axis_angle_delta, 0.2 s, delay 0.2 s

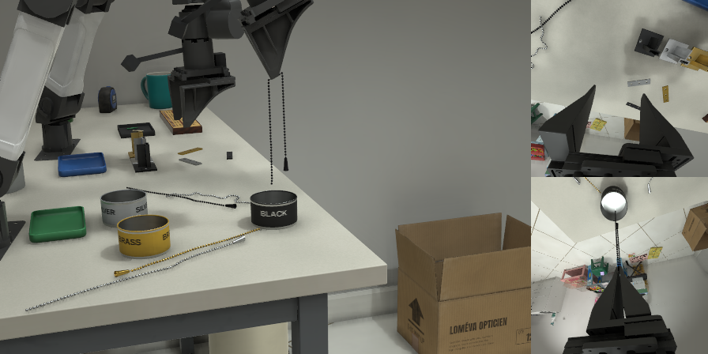R 478 -282 228, 44 0 -90, -4 100 -2, 2. L 339 54 103, 4 1 -100, -24 97 0, 75. Camera 371 -1332 363, 9 96 -27, 99 -10 -3

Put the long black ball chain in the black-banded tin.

right position: -0.1 0.0 -1.3; rotation: -0.05 1.00 0.00 1.8; gripper: 0.1
left rotation: 0.74 0.67 -0.07 0.1
